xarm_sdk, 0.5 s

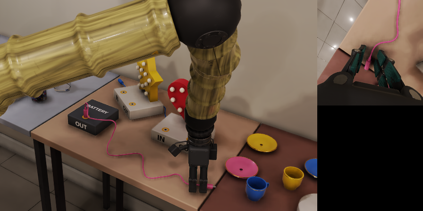R 555 -628 21, 2 -8 -100, 96 28 -1, 34. Camera -335 -832 819, 80 31 -52, 39 -92 5
arm.set_servo_cartesian([554.8, -628.1, 20.8, -179.7, 4.7, 106.2])
arm.set_gripper_position(258)

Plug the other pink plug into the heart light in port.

arm.set_servo_cartesian([554.7, -627.7, 20.7, -179.7, 4.6, 105.7])
arm.set_gripper_position(0)
